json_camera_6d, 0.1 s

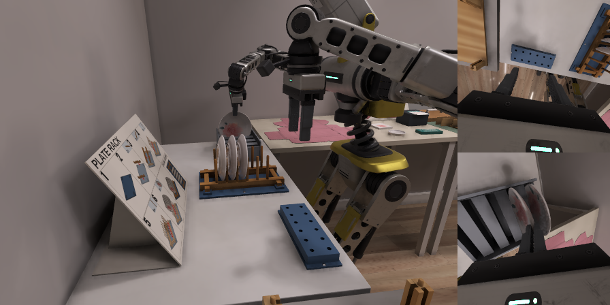R 29 -187 1248, -2 69 73, -11 -72 68, 3. L 152 -48 582, 3 94 35, -10 -35 93, 61. Base. Camera 447, -3 -94 -35
{"right": {"position": [0.029, -0.187, 1.248], "rotation": [-0.994, 0.065, -0.090, -0.109, -0.724, 0.681], "gripper": 0.003}, "left": {"position": [0.152, -0.048, 0.582], "rotation": [-0.994, 0.061, -0.089, -0.105, -0.348, 0.932], "gripper": 0.061}, "base": [0.000, 0.000, 0.000]}

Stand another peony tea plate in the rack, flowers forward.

{"right": {"position": [0.027, -0.235, 1.230], "rotation": [-0.994, 0.064, -0.089, -0.108, -0.726, 0.679], "gripper": 0.000}, "left": {"position": [0.152, -0.048, 0.582], "rotation": [-0.994, 0.060, -0.089, -0.105, -0.348, 0.932], "gripper": 0.061}, "base": [0.000, 0.000, 0.000]}
